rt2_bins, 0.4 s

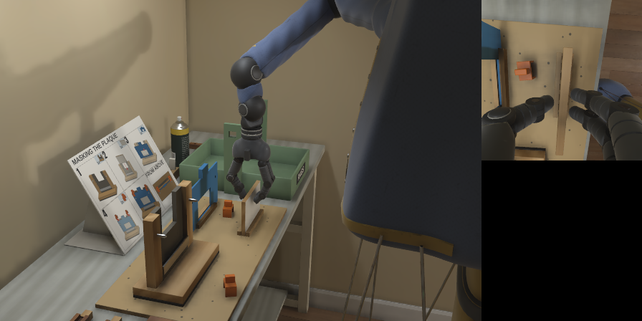R 520 -346 113, 0 0 -100, -100 -7 0, 24, tips 0 -24 177, 15 23 178, -15 23 178. Camera 1 1133 843, 32 -87 -37, -94 -35 1

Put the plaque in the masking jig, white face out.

0 128 128 128 128 128 128 239 128 134 128 128 122 128 128 122 128
